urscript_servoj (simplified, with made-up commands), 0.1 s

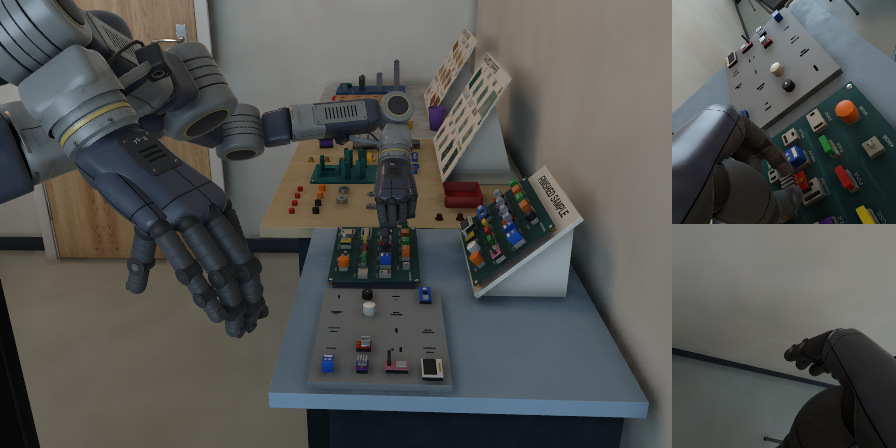R joints -46 100 52 127 -88 -97 -62, 370 -290 1099, 0 0 -100, 94 -34 0, 96, tips 15 -12 123, 21 106 124, 4 106 125, -13 107 122, -28 104 102. L joints 57 68 -64 46 95 -101 -101, 498 398 858, 1 -5 -100, -3 100 -5, 1, tips 15 -36 124, 16 -59 125, 7 -45 63, -10 -42 56, -22 -41 51. Torso joints 542. Base. Camera 546 -759 1355, -11 92 -38, 99 11 -3
right: servoj([-0.7991, 1.7476, 0.9135, 2.2097, -1.5305, -1.6899, -1.0777])
right: rq_move(0)
right: set_thumb([0.015, -0.012, 0.123])
right: set_index([0.021, 0.106, 0.124])
right: set_middle([0.004, 0.106, 0.125])
right: set_ring([-0.013, 0.107, 0.122])
right: set_little([-0.028, 0.104, 0.102])
left: servoj([0.9966, 1.1811, -1.1102, 0.8096, 1.6580, -1.7569, -1.7541])
left: rq_move(253)
left: set_thumb([0.015, -0.036, 0.124])
left: set_index([0.016, -0.059, 0.125])
left: set_middle([0.007, -0.045, 0.063])
left: set_ring([-0.010, -0.042, 0.056])
left: set_little([-0.022, -0.041, 0.051])
set_torso([0.542])
set_base([0.000, 0.000, 0.0000])

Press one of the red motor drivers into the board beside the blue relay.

left: servoj([0.9959, 1.1815, -1.1111, 0.8120, 1.6560, -1.7553, -1.7515])
left: rq_move(254)
left: set_thumb([0.017, -0.049, 0.120])
left: set_index([0.018, -0.047, 0.121])
left: set_little([-0.021, -0.041, 0.051])
set_base([0.000, 0.000, -0.0001])
